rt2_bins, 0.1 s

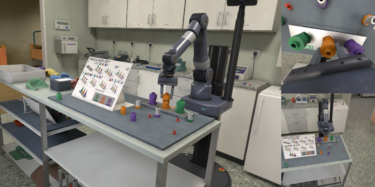R 440 -40 96, 0 0 -100, 42 -91 0, 47. Base. Camera 1493 634 421, -75 -62 -25, -65 76 6

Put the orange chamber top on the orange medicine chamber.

0 128 128 127 128 128 119 148 128 128 128
